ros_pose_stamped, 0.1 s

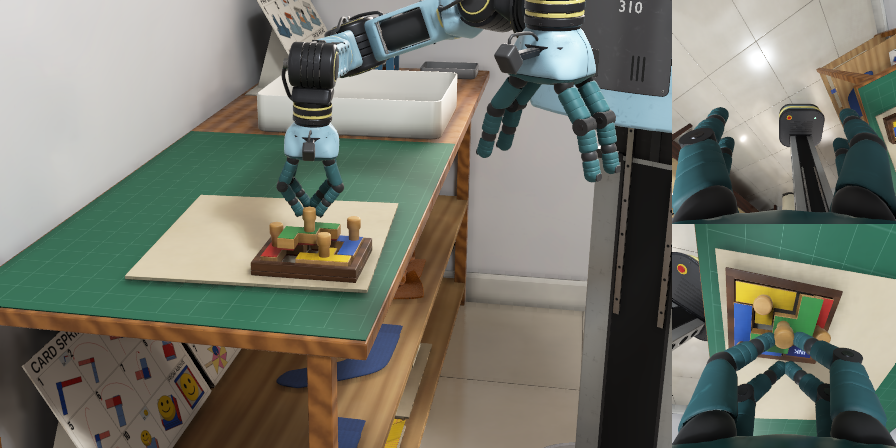R 385 -346 106, 0 -6 -100, 67 -74 5, 15, tips 19 -15 130, 19 16 131, -19 6 131, -19 -4 131. L 541 173 320, 0 0 -100, 0 -100 0, 112, tips 19 66 131, 19 -66 131, -19 -66 131, -19 66 131. Base. Camera 1440 736 624, -67 -66 -34, -69 72 -1
right_pose: {position: {x: 0.3848, y: -0.3460, z: 0.1055}, orientation: {x: 0.932, y: 0.361, z: -0.012, w: 0.030}}
right_gripper: {position: 0.0148}
right_thumb: {thumb_x: 0.0185, thumb_y: -0.0151, thumb_z: 0.1303}
right_index: {index_x: 0.0186, index_y: 0.0159, index_z: 0.1310}
right_middle: {middle_x: -0.0186, middle_y: 0.0063, middle_z: 0.1305}
right_ring: {ring_x: -0.0186, ring_y: -0.0039, ring_z: 0.1309}
left_pose: {position: {x: 0.5406, y: 0.1725, z: 0.3204}, orientation: {x: -1.000, y: 0.000, z: 0.001, w: 0.000}}
left_gripper: {position: 0.1117}
left_thumb: {thumb_x: 0.0186, thumb_y: 0.0661, thumb_z: 0.1310}
left_index: {index_x: 0.0186, index_y: -0.0661, index_z: 0.1310}
left_middle: {middle_x: -0.0186, middle_y: -0.0661, middle_z: 0.1310}
left_ring: {ring_x: -0.0186, ring_y: 0.0661, ring_z: 0.1310}
base: {forward: 0.0000, left: 0.0000, turn_left: 0.000}

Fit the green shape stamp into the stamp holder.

right_pose: {position: {x: 0.3842, y: -0.3466, z: 0.0967}, orientation: {x: 0.932, y: 0.361, z: -0.010, w: 0.031}}
right_gripper: {position: 0.0001}
right_thumb: {thumb_x: 0.0185, thumb_y: -0.0005, thumb_z: 0.1241}
right_index: {index_x: 0.0186, index_y: -0.0089, index_z: 0.1191}
right_middle: {middle_x: -0.0186, middle_y: -0.0148, middle_z: 0.1175}
right_ring: {ring_x: -0.0186, ring_y: 0.0184, ring_z: 0.1174}
left_pose: {position: {x: 0.5409, y: 0.1730, z: 0.3201}, orientation: {x: -1.000, y: 0.000, z: 0.001, w: 0.000}}
base: {forward: 0.0001, left: 0.0000, turn_left: 0.000}
